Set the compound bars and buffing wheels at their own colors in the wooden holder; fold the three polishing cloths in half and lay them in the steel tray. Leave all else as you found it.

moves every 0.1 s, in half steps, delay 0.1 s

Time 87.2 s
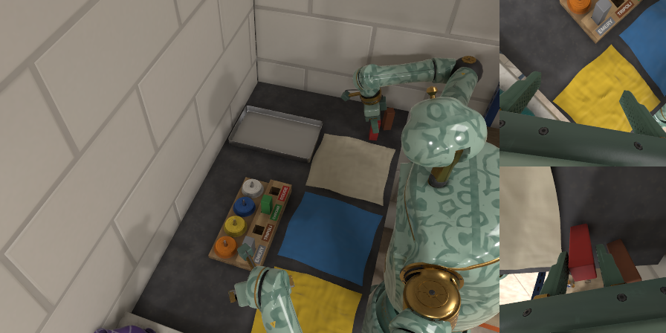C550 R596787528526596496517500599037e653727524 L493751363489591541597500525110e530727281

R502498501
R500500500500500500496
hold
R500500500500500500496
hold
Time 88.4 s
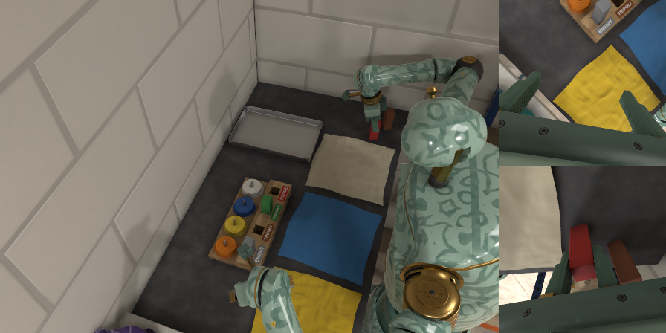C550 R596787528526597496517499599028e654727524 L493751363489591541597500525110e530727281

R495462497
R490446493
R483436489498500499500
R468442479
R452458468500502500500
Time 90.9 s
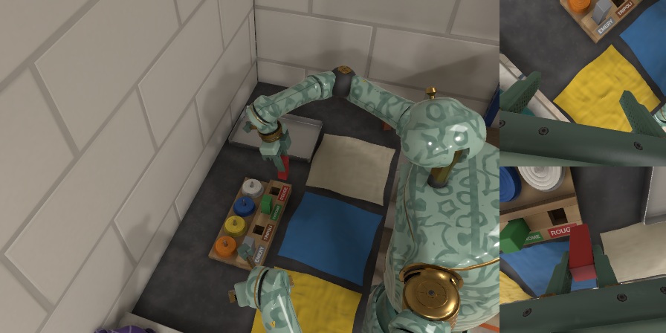C550 R510769471526596493534498594028e555726512 L493751363489591541597500525110e530727281

R480528480e483528479
R487522487
R494512494
hold
hold
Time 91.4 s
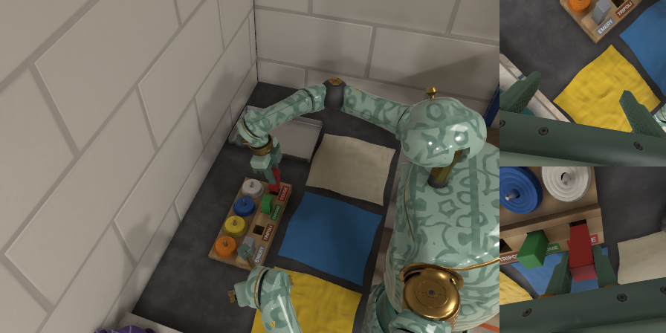C550 R506775466525596493534498594028e552730509 L493751363489591541597500525110e530727281

R500498500
R501498498500502500500
R501500498
R503504499
R503508499
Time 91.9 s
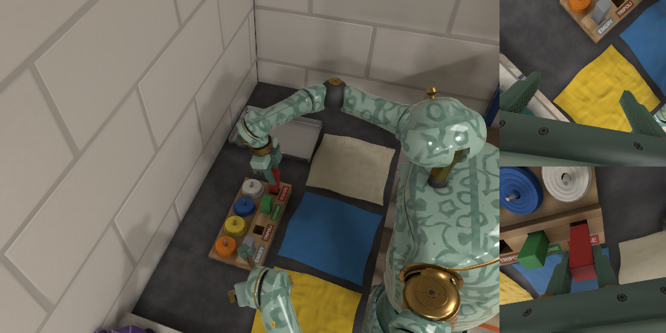C550 R506776466525597493535498594028e552731509 L493751363489591541597500525110e530727281

R502508501
R500510500
R501512498
R501514498
R502514501
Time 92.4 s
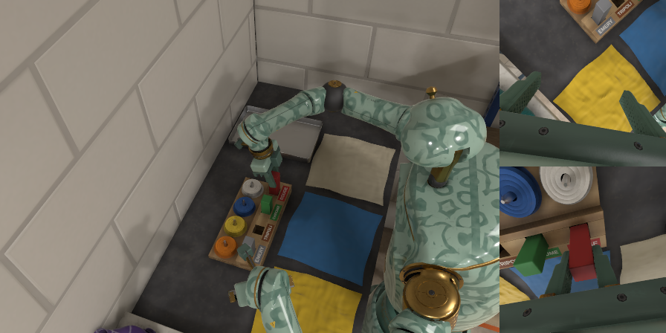C550 R506779466525596493535498594028e552732509 L493751363489591541597500525110e530727281

R502514501
R500512500499502502500
R501510498
R501508498500500500500
R500506500
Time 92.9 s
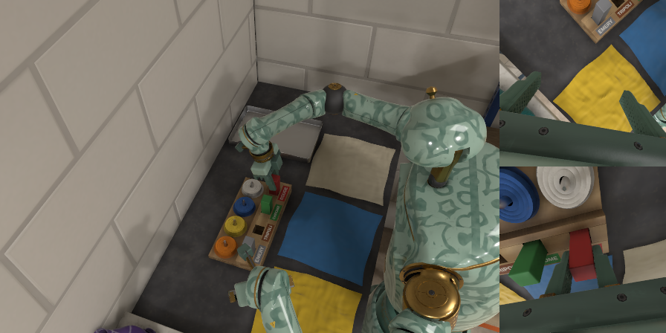C550 R506783466525597492536499593028e553735509 L493751363489591541597500525110e530727281

hold
R502500501
hold
hold
R501498498
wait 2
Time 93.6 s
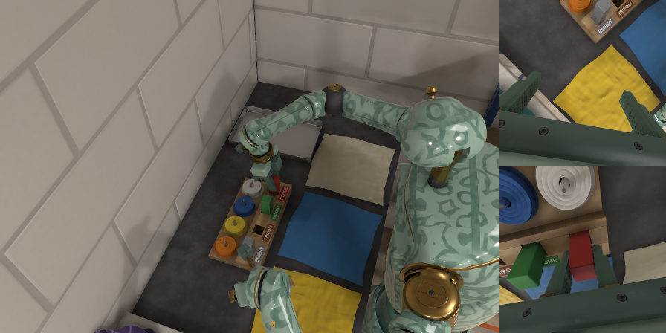C550 R506783466525597492536498593028e553736509 L493751363489591541597500525110e530727281

R500498500500500500518
hold
hold
hold
hold
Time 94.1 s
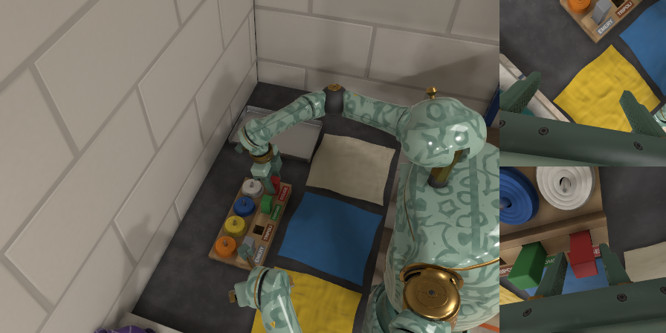C550 R506783466525597492536498593046e553736509 L493751363489591541597500525110e530727281

hold
R503482499
R503462499500500500504
R503446502
R509444508500498500500
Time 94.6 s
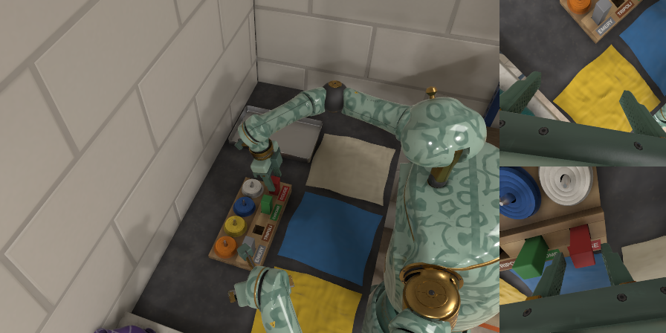C550 R506776466525597492536498593050e553731509 L493751363489591541597500525110e530727281

R528458526500496500500e521476526
R549476545499494497500e542490542
R563490556499492497500e557496552
R569498563499492497500e566500553
R572504565499490497500
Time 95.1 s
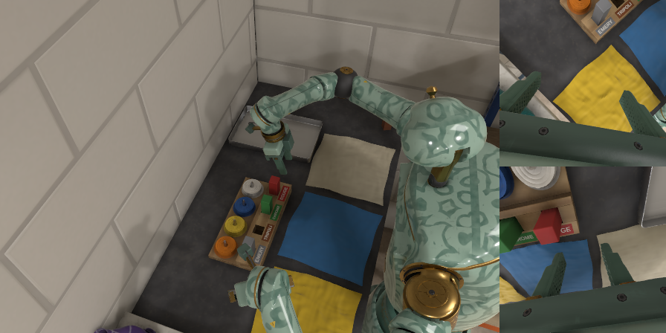C550 R517770476526596493531498595050e561727517 L493751363489591541597500525110e530727281

R571504566499490497500
R571504566499490497500e578488545
R571504566498490496500
R572504565498490496500
R572504565499490497500
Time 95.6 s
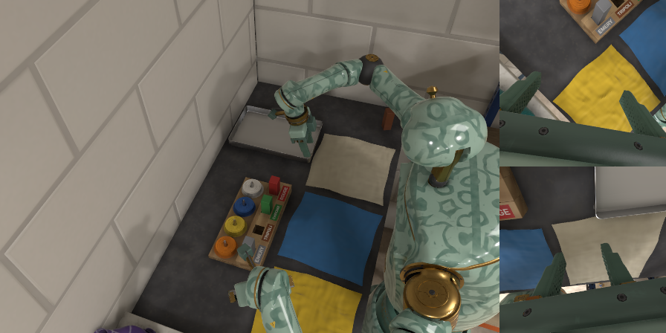C550 R538771496528596494521500598050e586726532 L493751363489591541597500525110e530727281

R571504566499492497500
R571504566499492497500
R571504566499490497500
R571504564499490497500
R572504562499490497500
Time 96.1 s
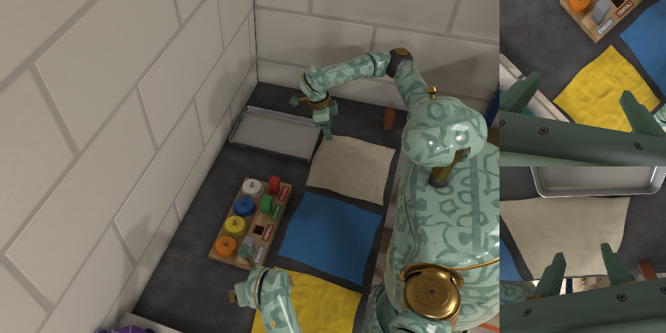C550 R557772513530595496513500599050e609725536 L493751363489591541597500525110e530727281

R573504560501490498500
R577504554501492496500
R583502545501492496500
R586502540501490496500
R587502539501490496500
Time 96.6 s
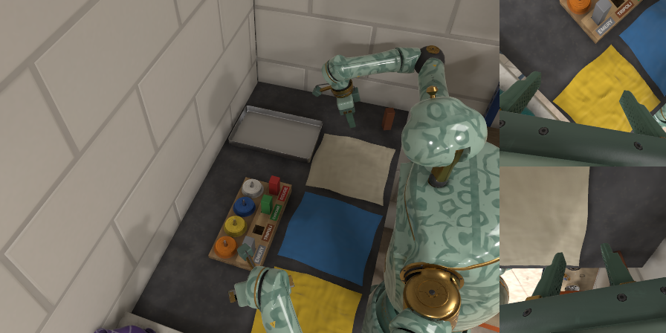C550 R576773526532595498505500600050e627724535 L493751363489591541597500525110e530727281

R588504537501492496500
R587504536501492496500e577480467
R585502538501490496500e572480464
R583504538501490496500e566482462
R571514530501494496500e554488466
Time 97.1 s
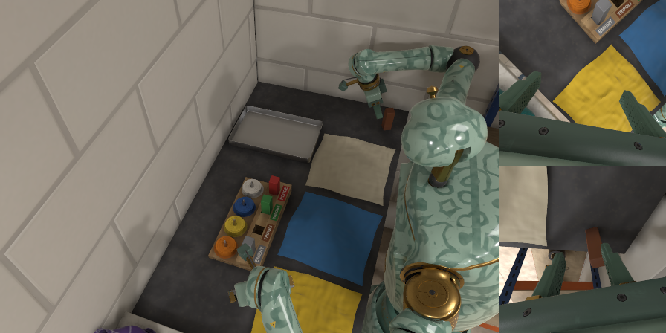C550 R602775537536593501496500600050e653719525 L493751363489591541597500525110e530727281

R557526523502496497500
R534538513501496498500
R517546504
R508540503
R504528501
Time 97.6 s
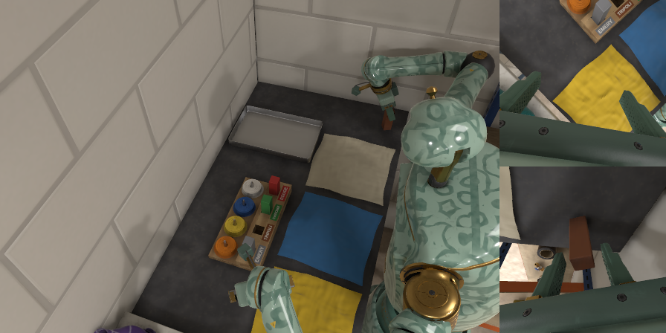C550 R611784540538593502493500600050e658720521 L493751363489591541597500525110e530727281

R503514499
hold
R500500500
hold
R500500500500500500496
hold
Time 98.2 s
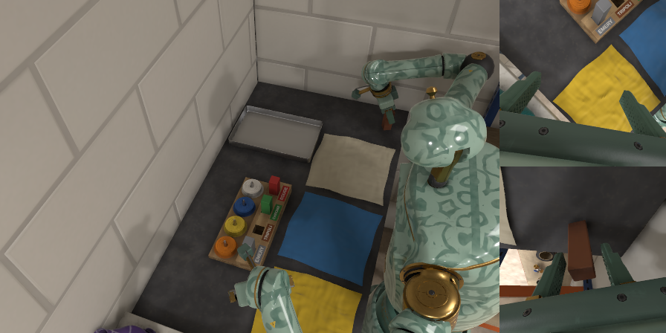C550 R611787541538593503493500600048e658721521 L493751363489591541597500525110e530727281

R501498498500500500496
R501498498500500500496
R500500500500500500496
R500500500500500500496e500508500
R500500500500500500496
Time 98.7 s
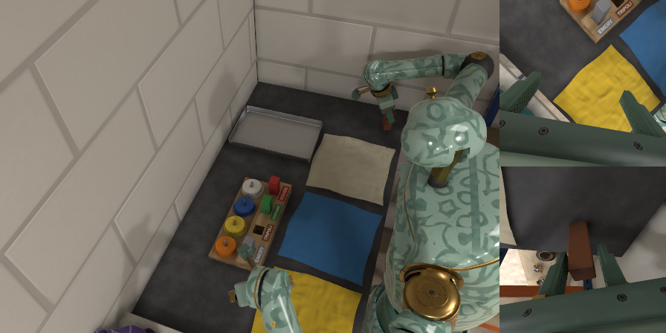C550 R611787541538593503493500600038e658722521 L493751363489591541597500525110e530727281

R501498498500500500496
R500498500500500500496
R500500500500500500496
R502500501500500500496
R502500501500500500496
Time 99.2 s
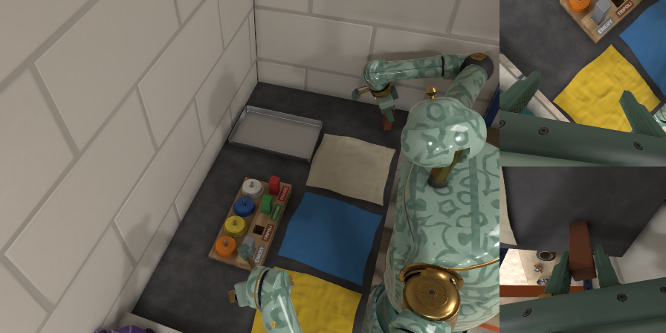C550 R611787540538593502493500600028e658722521 L493751363489591541597500525110e530727281

R500500500502500501496
hold
R500498500500500500500
hold
hold
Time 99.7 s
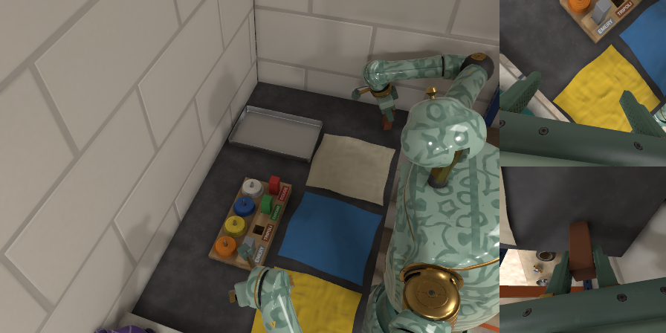C550 R611787541538593503493500600028e659722521 L493751363489591541597500525110e530727281

hold
R495482497
R489462495
R480452487500502500500
R469454477
R453466459498504499500e462490525
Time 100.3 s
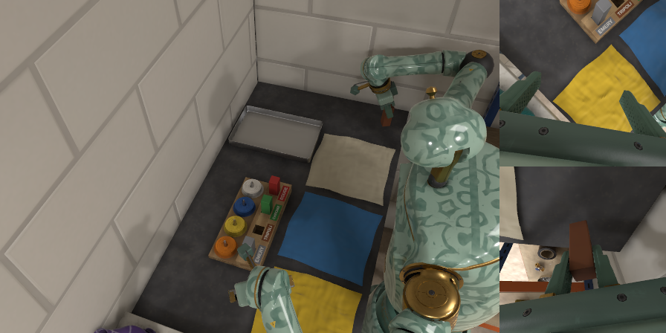C550 R608780539537593503494500600028e657719522 L493751363489591541597500525110e530727281

R438480442498506499500
R429492434500508500500
R428498428500508500500
R426498427498508499500
R426498427498508499500
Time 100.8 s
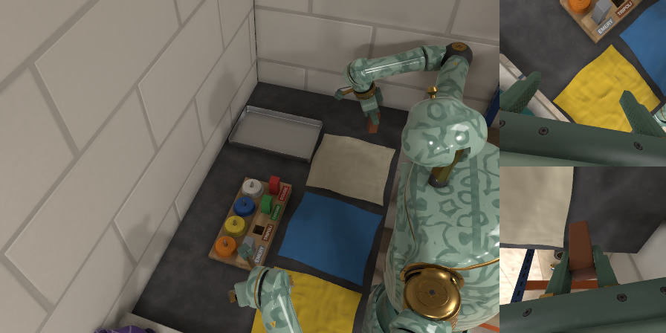C550 R589775522538593501500499600028e637719532 L493751363489591541597500525110e530727281

R426498427499508502500
R425498429499508502500
R427496430500508500500
R425496429500508500500e390526503
R426496427500508500500e394504497
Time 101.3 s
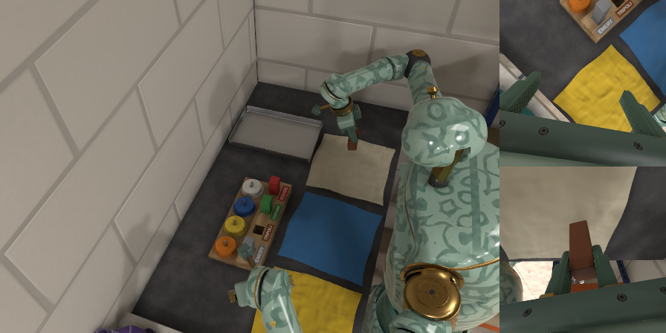C550 R571775505538592498506500600028e615729536 L493751363489591541597500525110e530727281

R425496429500508500500e392490489
R427498430499510502500e398484480
R425498429499510502500e402488474
R425496429499508502500
R428498428501508503500
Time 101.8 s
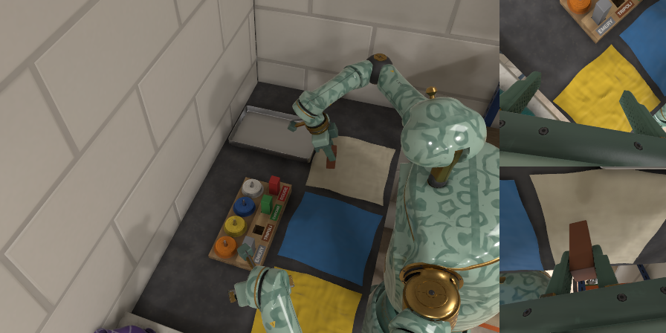C550 R550774485538592495513500599028e586728532 L493751363489591541597500525110e530727281

R431500423501510503500
R436500419499510502500
R441498415499510502500e424506447
R445498413499510502500e427508440
R446500411499510502500e432506436
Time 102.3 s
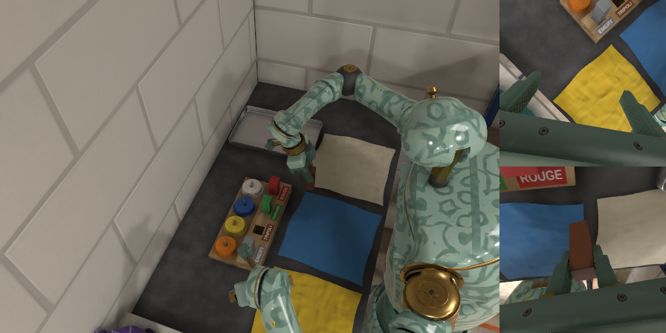C550 R532774464538592493521499598028e562727519 L493751363489591541597500525110e530727281

R446500411499510502500e437502432
R445500413499510502500e442502428
R443498412499512502500e446502423
R444500415499510502500
R442500425501510503500
